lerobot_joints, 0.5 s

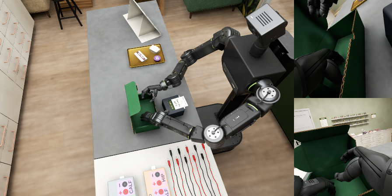R joints 33 22 -48 108 -14 -59 111, 604 -31 143, 60 60 -53, 78 -57 24, 40, tips 13 14 104, 20 67 105, 5 66 105, -8 34 55, -18 33 49. L joints 76 26 -97 70 87 -36 -8, 614 51 15, 0 0 -100, -63 78 -1, 46, tips 12 -12 104, 17 -71 105, 3 -69 105, -11 -70 102, -23 -72 92. Torso joints 693. Base. Camera 679 547 1156, -6 -50 -86, -98 20 -4
{"right_j1.pos": 33.0, "right_j2.pos": 22.2, "right_j3.pos": -47.7, "right_j4.pos": 107.5, "right_j5.pos": -13.8, "right_j6.pos": -59.4, "right_j7.pos": 110.5, "right_grip.pos": 49, "right_thumb_x.pos": 12.7, "right_thumb_y.pos": 14.2, "right_thumb_z.pos": 104.5, "right_index_x.pos": 19.7, "right_index_y.pos": 66.7, "right_index_z.pos": 105.1, "right_middle_x.pos": 5.1, "right_middle_y.pos": 66.4, "right_middle_z.pos": 104.8, "right_ring_x.pos": -8.4, "right_ring_y.pos": 33.6, "right_ring_z.pos": 55.1, "right_little_x.pos": -18.1, "right_little_y.pos": 33.3, "right_little_z.pos": 49.3, "left_j1.pos": 75.5, "left_j2.pos": 25.5, "left_j3.pos": -96.7, "left_j4.pos": 69.7, "left_j5.pos": 86.9, "left_j6.pos": -36.4, "left_j7.pos": -7.7, "left_grip.pos": 57, "left_thumb_x.pos": 12.5, "left_thumb_y.pos": -11.6, "left_thumb_z.pos": 104.1, "left_index_x.pos": 17.3, "left_index_y.pos": -71.3, "left_index_z.pos": 105.4, "left_middle_x.pos": 3.1, "left_middle_y.pos": -69.2, "left_middle_z.pos": 104.9, "left_ring_x.pos": -10.7, "left_ring_y.pos": -69.9, "left_ring_z.pos": 102.3, "left_little_x.pos": -22.8, "left_little_y.pos": -72.3, "left_little_z.pos": 92.0, "t1.pos": 692.8, "forward.pos": 0.0, "left.pos": 0.0, "turn_left.pos": 0.0}

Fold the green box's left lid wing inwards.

{"right_j1.pos": 53.5, "right_j2.pos": 34.8, "right_j3.pos": -61.4, "right_j4.pos": 105.8, "right_j5.pos": 23.7, "right_j6.pos": -56.2, "right_j7.pos": 70.8, "right_grip.pos": 59, "right_thumb_x.pos": 12.4, "right_thumb_y.pos": 9.6, "right_thumb_z.pos": 104.6, "right_index_x.pos": 19.8, "right_index_y.pos": 68.8, "right_index_z.pos": 105.0, "right_middle_x.pos": 5.1, "right_middle_y.pos": 69.9, "right_middle_z.pos": 104.9, "right_ring_x.pos": -8.4, "right_ring_y.pos": 33.7, "right_ring_z.pos": 56.0, "right_little_x.pos": -18.0, "right_little_y.pos": 32.7, "right_little_z.pos": 50.5, "left_j1.pos": 84.9, "left_j2.pos": 36.8, "left_j3.pos": -94.5, "left_j4.pos": 87.2, "left_j5.pos": 84.4, "left_j6.pos": -40.5, "left_j7.pos": 2.3, "left_grip.pos": 74, "left_thumb_x.pos": 12.5, "left_thumb_y.pos": -3.1, "left_thumb_z.pos": 104.5, "left_index_x.pos": 17.3, "left_index_y.pos": -75.3, "left_index_z.pos": 105.4, "left_middle_x.pos": 3.1, "left_middle_y.pos": -74.8, "left_middle_z.pos": 105.4, "left_ring_x.pos": -10.7, "left_ring_y.pos": -76.2, "left_ring_z.pos": 102.3, "left_little_x.pos": -22.9, "left_little_y.pos": -77.2, "left_little_z.pos": 90.9, "t1.pos": 694.7, "forward.pos": 0.0, "left.pos": 0.0, "turn_left.pos": 0.0}
